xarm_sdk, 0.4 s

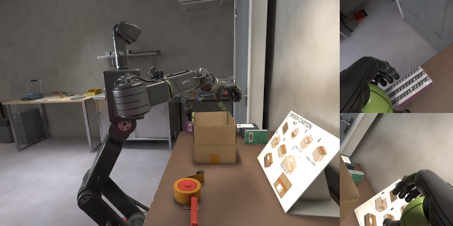R 452 -298 348, 43 17 -89, 82 34 46, 46, tips 15 16 124, 21 77 126, 4 78 125, -13 78 122, -27 79 109. L 512 339 69, 2 -32 -95, -49 -83 27, 60, tips 15 -9 124, 21 -84 126, 4 -84 125, -12 -85 121, -27 -87 109. Base. Camera 28 -1086 528, 20 95 -23, 97 -22 -7
right.set_servo_cartesian([452.2, -298.3, 347.9, 152.4, 0.2, 112.3])
right.set_gripper_position(411)
right.move_thumb(15.1, 16.2, 124.1)
right.move_index(20.7, 77.2, 125.6)
right.move_middle(4.4, 77.9, 124.8)
right.move_ring(-12.6, 77.5, 122.0)
right.move_little(-27.4, 79.4, 109.0)
left.set_servo_cartesian([512.1, 339.3, 69.4, 164.1, -10.0, -27.5])
left.set_gripper_position(535)
left.move_thumb(15.3, -8.9, 124.3)
left.move_index(20.9, -84.2, 125.6)
left.move_middle(4.1, -84.5, 124.9)
left.move_ring(-12.1, -84.9, 121.4)
left.move_little(-27.1, -86.9, 109.1)
base.move(0.0, 0.0, 0.0)

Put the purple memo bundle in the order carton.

right.set_servo_cartesian([452.4, -298.3, 348.0, 152.4, 0.2, 112.3])
right.set_gripper_position(410)
right.move_thumb(15.1, 15.7, 124.1)
right.move_index(20.7, 77.4, 125.7)
right.move_middle(4.3, 78.5, 124.8)
right.move_little(-27.4, 79.6, 109.0)
left.set_servo_cartesian([512.1, 339.4, 69.6, 164.2, -10.0, -27.5])
left.set_gripper_position(434)
left.move_thumb(15.3, -14.9, 124.3)
left.move_index(20.9, -78.1, 125.6)
left.move_middle(4.1, -77.7, 125.0)
left.move_ring(-12.0, -77.8, 121.4)
left.move_little(-27.5, -79.3, 109.2)
base.move(-0.1, 0.1, 0.0)
